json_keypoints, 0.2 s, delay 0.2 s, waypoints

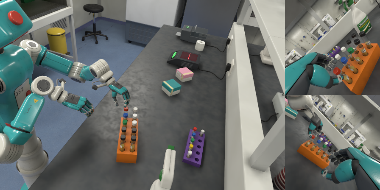R 379 -79 182, 27 22 -94, 96 0 27, 25, tips 10 13 82, 13 48 82, 3 48 83, -8 48 81, -18 50 72. L 482 21 148, 23 -26 -94, -95 16 -27, 24, tips 10 -13 82, 14 -48 83, 2 -46 84, -9 -46 80, -19 -49 72. Camera 603 -570 684, -6 78 -62, 98 15 11
{"right": {"points": [347.0, -105.8, 294.1, 357.3, -79.1, 175.4, 400.6, -78.9, 187.7], "thumb": [10.3, 13.2, 81.9], "index": [13.4, 48.0, 82.4], "middle": [2.9, 48.2, 83.1], "ring": [-8.1, 48.1, 80.6], "little": [-17.9, 49.6, 72.3]}, "left": {"points": [455.0, 52.9, 260.7, 461.3, 24.8, 142.2, 503.1, 17.8, 154.2], "thumb": [9.6, -13.3, 82.0], "index": [14.4, -48.4, 83.1], "middle": [2.0, -46.0, 84.1], "ring": [-8.8, -45.6, 80.4], "little": [-18.7, -49.5, 72.4]}}

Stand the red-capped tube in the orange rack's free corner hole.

{"right": {"points": [343.8, -105.7, 295.1, 354.7, -79.1, 176.5, 397.3, -79.0, 188.7], "thumb": [10.2, 13.3, 81.9], "middle": [2.2, 47.6, 83.6], "ring": [-8.1, 47.4, 80.6], "little": [-17.9, 49.8, 72.3]}, "left": {"points": [396.5, 69.0, 298.9, 392.5, 42.5, 177.6, 454.1, 32.2, 195.1], "thumb": [9.6, -3.3, 82.0], "index": [13.4, -58.4, 83.1], "middle": [3.0, -58.0, 83.1], "ring": [-7.8, -58.6, 80.4], "little": [-17.7, -59.5, 71.4]}}
